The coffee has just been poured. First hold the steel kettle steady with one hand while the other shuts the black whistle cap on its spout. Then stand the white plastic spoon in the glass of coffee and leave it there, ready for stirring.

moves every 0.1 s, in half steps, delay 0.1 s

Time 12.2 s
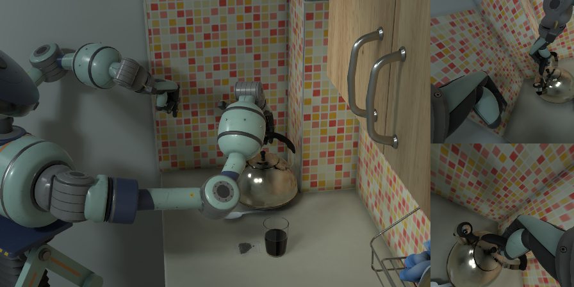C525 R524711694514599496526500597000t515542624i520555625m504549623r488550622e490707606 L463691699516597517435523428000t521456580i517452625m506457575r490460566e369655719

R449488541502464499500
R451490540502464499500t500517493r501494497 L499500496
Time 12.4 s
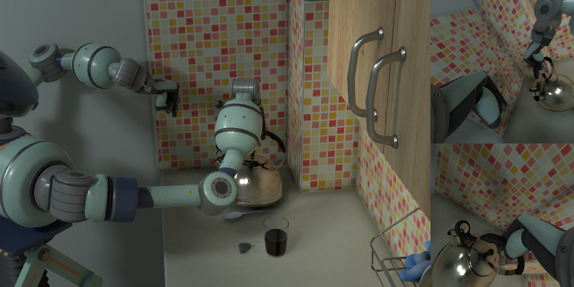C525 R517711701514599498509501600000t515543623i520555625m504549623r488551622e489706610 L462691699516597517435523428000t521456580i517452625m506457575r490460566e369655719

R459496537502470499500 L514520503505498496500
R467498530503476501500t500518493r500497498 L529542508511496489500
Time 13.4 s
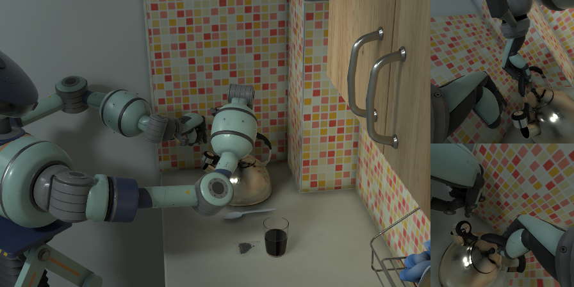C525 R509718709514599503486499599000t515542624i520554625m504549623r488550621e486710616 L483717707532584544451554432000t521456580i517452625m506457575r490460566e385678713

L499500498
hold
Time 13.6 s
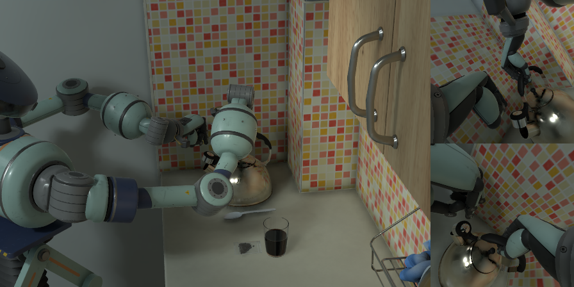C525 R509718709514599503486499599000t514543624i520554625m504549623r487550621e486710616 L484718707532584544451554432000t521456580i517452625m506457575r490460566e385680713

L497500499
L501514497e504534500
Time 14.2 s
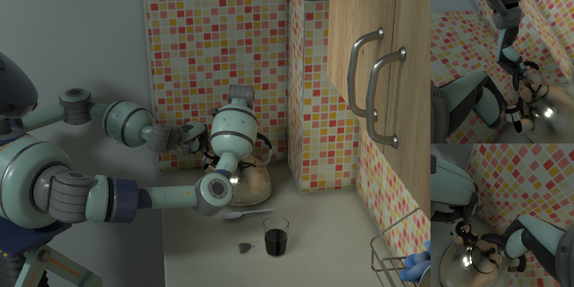C525 R509718709514599503486499599000t514543624i520554625m504549623r488550621e486710616 L485723707532584544451554432000t521456580i517452625m506457575r490460566e386687713

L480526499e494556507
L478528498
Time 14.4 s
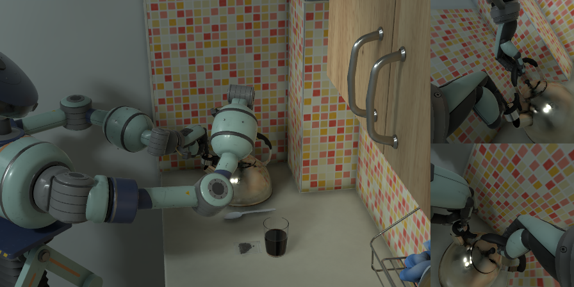C525 R509718709514599503486499599000t514543623i520554625m504549623r488550621e486710616 L484727707532584544451554432000t521456580i517452625m506457575r490460566e386693714

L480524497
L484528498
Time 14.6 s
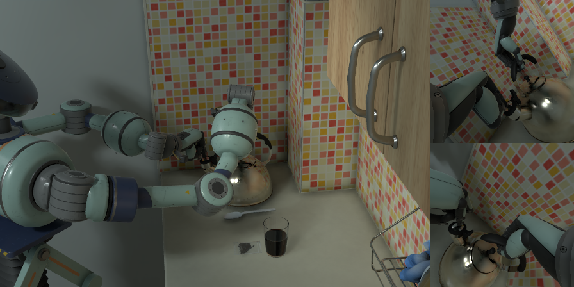C525 R509718709514599503486499599000t514543623i520554625m504549623r488550621e486710616 L481730707532584544451554432000t521456580i517452625m506457575r490460566e384697715

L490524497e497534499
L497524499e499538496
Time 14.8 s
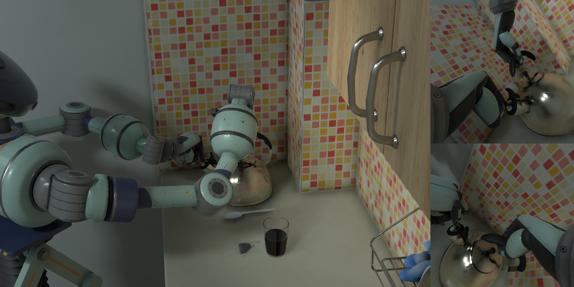C525 R509718709514599503486499599000t514543623i520554625m504550623r488550621e486710616 L480733707532584544451554432000t521456580i517452625m506457575r490460566e383699716

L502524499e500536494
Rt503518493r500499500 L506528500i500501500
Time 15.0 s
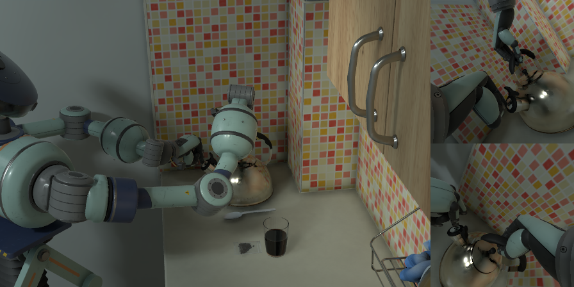C525 R509718709514599503486499599000t514543623i520554625m504550623r488550621e486710616 L480734706533584544451555432000t521456580i517451625m506457575r490460566e383702716

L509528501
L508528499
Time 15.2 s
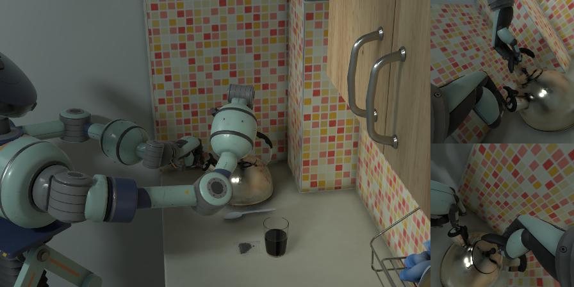C525 R509718709514599503486499599000t514543623i520554625m504550623r488550621e486710616 L480735706533583544452555432000t521456580i517452625m506457575r490460566e383704715

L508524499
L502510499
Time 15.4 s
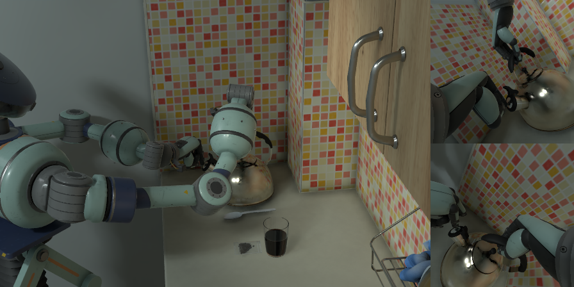C525 R509718709514599503486499599000t514543623i520554625m504550623r488550621e486710616 L480735706533583545452556432000t521456580i517452625m506457575r490460566e383705715

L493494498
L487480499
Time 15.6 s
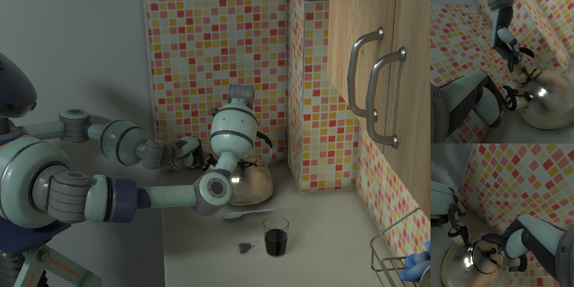C525 R509718709514599503486499599000t514543623i520554625m504550623r488550621e486710616 L480735706533584544451555432000t521456580i517451625m506457575r490460566e383705716

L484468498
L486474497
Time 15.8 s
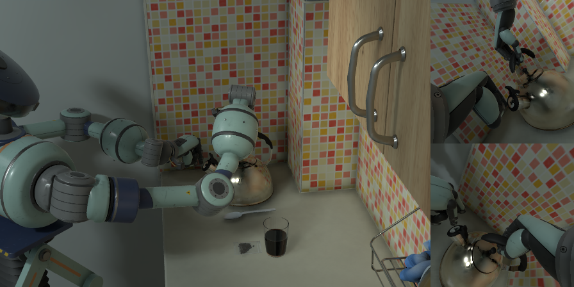C525 R510719710514599503486499599000t514543623i520553625m504550623r488550621e486710616 L479733707532584543451554432000t521456580i517452625m506457575r490460566e382704716

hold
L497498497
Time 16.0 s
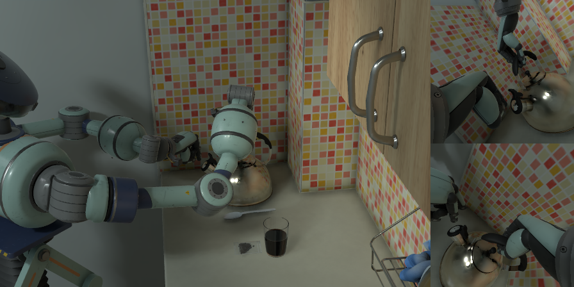C525 R509719709514599503486499599000t514544623i520553625m504550623r488550621e486711616 L478731706532584544451554432000t521456580i517452625m506457575r490460566e382703717

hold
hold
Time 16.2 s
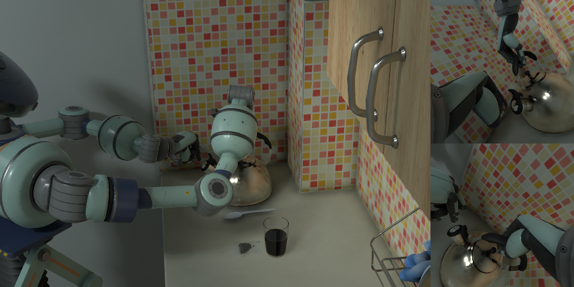C525 R509719710514599502486500599000t514544623i520553625m504550623r488550621e486711616 L478731706532584544451554432000t521456580i517452625m506457575r490460566e382703717

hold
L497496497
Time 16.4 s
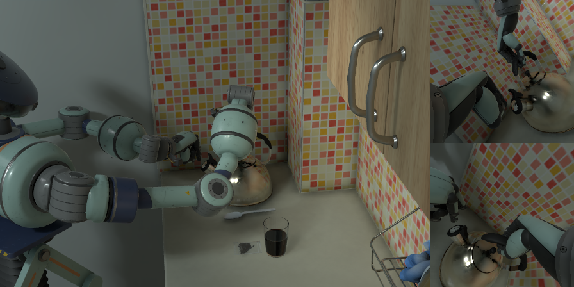C525 R509719709514599502486500599000t514544623i520553625m504550623r488550621e486711616 L478731706532584544451554432000t521456580i517452625m506457575r490460566e382703717

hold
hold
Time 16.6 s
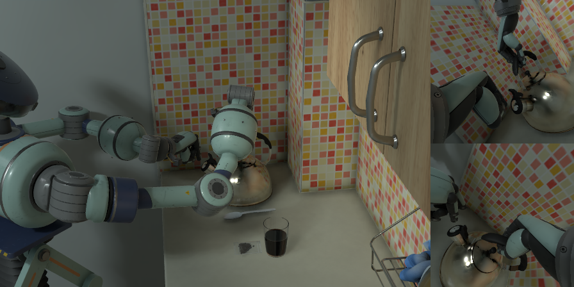C525 R509719709514599502486500599000t514544623i520553625m504550623r488550621e486711616 L478731706532584544451554432000t521456580i517452625m506457575r490460566e382703717

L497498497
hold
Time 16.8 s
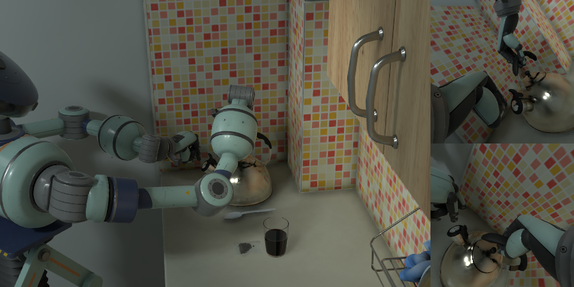C525 R509719709514599502486500599000t514544623i520553625m504550623r488550621e486711616 L478731706532584544451554432000t521456580i517452625m506457575r490460566e382703717

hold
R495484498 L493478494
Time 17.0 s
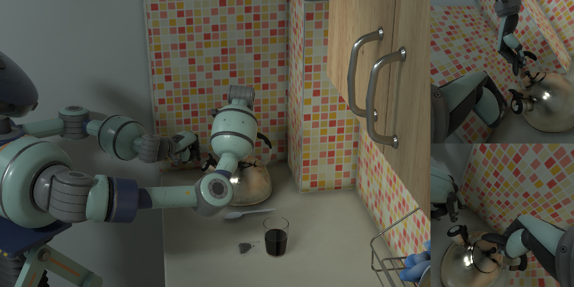C525 R509719709514599502486500599000t514544623i520553625m504550623r488550621e486711616 L478731706532584544451554432000t521456580i517452625m506457575r490460566e382703717

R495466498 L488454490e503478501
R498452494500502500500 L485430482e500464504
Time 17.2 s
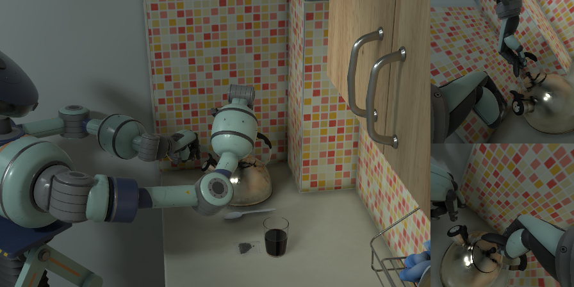C525 R509718709514599501486500599000t515543623i520553625m504550623r488550621e486710616 L477728706532584543451554432000t521456580i517452625m506457575r490460566e382702717

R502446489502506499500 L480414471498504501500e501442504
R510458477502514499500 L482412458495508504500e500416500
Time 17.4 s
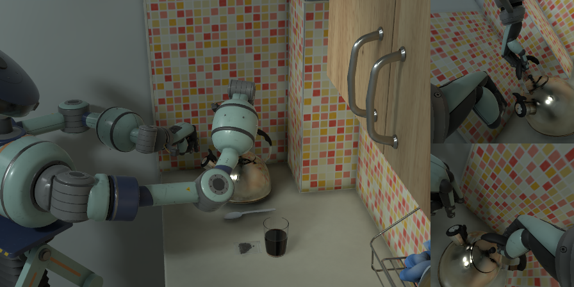C525 R510714709513599501487501599000t515543623i520553625m504550623r488551621e486708617 L476721704532584543450554432000t521456580i517452625m506457575r490460566e382698718

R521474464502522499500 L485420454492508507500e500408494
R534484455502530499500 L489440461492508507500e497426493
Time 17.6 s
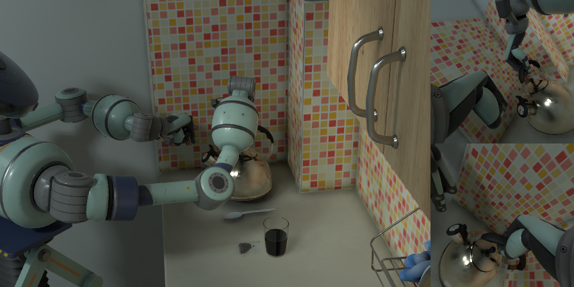C525 R511711707514599501493500600000t515543623i520553625m504550623r488551621e487706616 L474712700532586540447551432000t521456580i517452625m506457575r490460566e382688718

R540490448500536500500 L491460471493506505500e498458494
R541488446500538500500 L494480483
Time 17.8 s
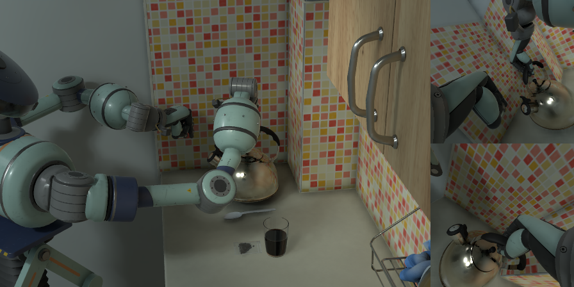C525 R516711702514599499505500600000t515543623i520553625m504550623r488551621e488707612 L474706696530588537444548432000t521456580i517452625m506457575r490460566e382679716

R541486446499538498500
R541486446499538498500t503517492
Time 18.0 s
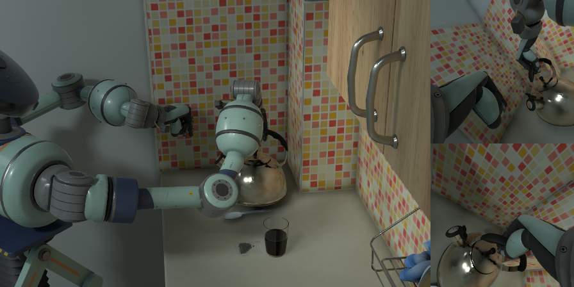C525 R521711696514599497519500598000t515543623i520554625m504550623r488551621e489707608 L473705695530588536443547432000t521456580i517452625m506457575r490460566e382676716

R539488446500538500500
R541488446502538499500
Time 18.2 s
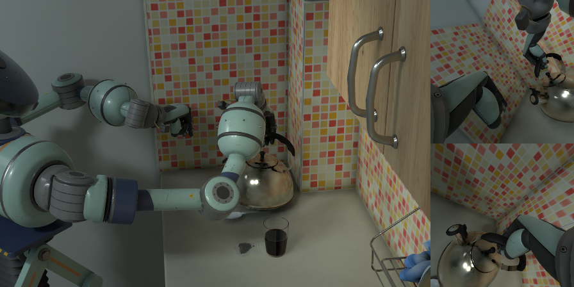C525 R526711691513599495533500594000t515544623i520553625m504550623r488551621e490707604 L473705695530588536444547432000t521456580i517452625m506457575r490460566e382676716

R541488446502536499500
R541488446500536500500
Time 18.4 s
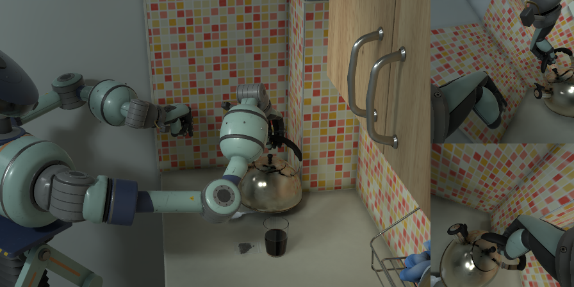C525 R531711685513599494546500589000t515544623i520553625m504550623r488551621e491707601 L473705695530588536444547432000t521456580i517452625m506457575r490460566e382676716

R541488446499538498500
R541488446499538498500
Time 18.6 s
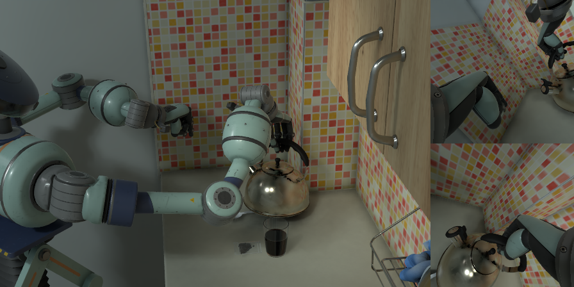C525 R536711680511599492558500582000t515544623i520553625m504550623r488551621e491707598 L473705695530588536444547432000t521456580i517452625m506457575r490460566e382676716

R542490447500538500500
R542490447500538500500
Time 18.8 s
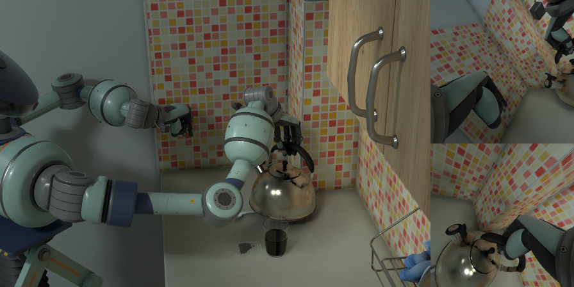C525 R541710674510599490569500573000t515544623i520553625m504550623r488551621e492706596 L473705695530588536444547432000t521456580i517452625m506457575r490460566e382676716

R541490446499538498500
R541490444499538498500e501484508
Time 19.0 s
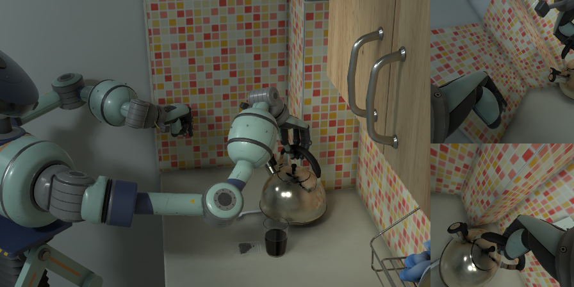C525 R546711669508599489579500562000t515544623i520554625m504550623r488551621e492706594 L473705695530588536444547432000t521456580i517452625m506457575r490460566e382676716

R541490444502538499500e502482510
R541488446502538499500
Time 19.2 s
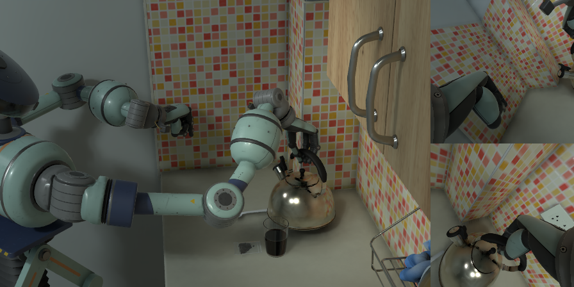C525 R552711663507599487587501550000t515544623i520554625m504550623r488551621e492705592 L474705695530588536444547432000t521456580i517452625m506457575r490460566e382676716

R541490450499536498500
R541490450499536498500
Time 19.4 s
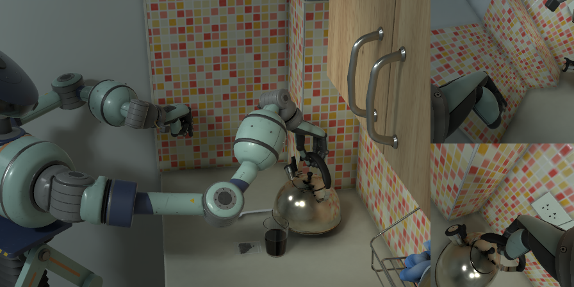C525 R557711658505599487593500537000t515544623i520554625m504550623r488551621e493703591 L473705695530588536444547432000t521456580i517452625m506457575r490460566e382676716

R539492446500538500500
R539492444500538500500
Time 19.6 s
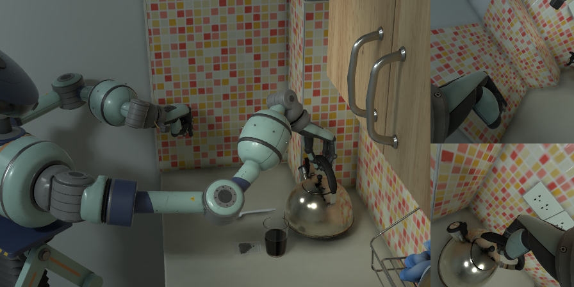C525 R562711653503599486597501524000t516543623i520554625m504550623r488551621e493702591 L474705695530588536444547432000t521456580i517452625m506457575r490460566e382676716

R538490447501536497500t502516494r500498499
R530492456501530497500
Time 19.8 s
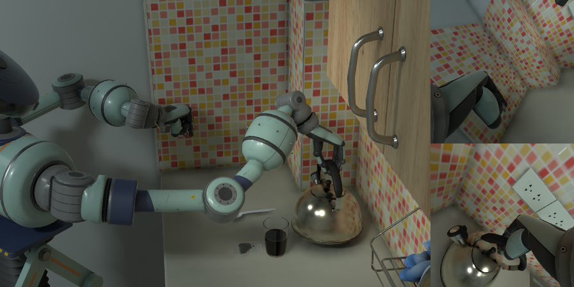C525 R567711647500599486599501510000t515544623i520554625m504550623r488551621e493701592 L474705695530588536444547432000t521456580i517452625m506457575r490460566e382676716

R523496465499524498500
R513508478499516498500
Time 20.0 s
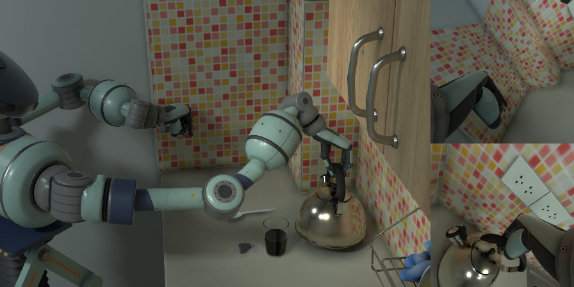C525 R570711642499599486600501499000t515543623i520554625m504549623r488551621e493699592 L473705695530588536444547432000t521456580i517452625m506457575r490460566e382676716

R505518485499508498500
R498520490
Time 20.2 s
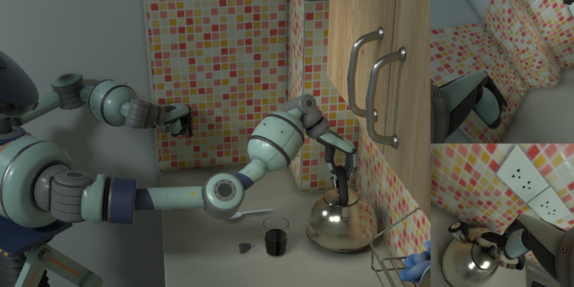C525 R572714641499599486600500494000t516543623i520554625m504549623r488551621e493699593 L474705695530588536444547432000t521456580i517452625m506457575r490460566e382676716

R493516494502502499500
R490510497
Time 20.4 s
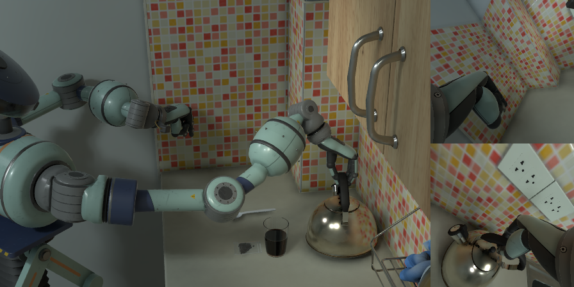C525 R573717640498599485600501493000t516543623i520554625m504549623r488551621e493701592 L474705695530588536444547432000t521456580i517452625m506457575r490460566e382676716

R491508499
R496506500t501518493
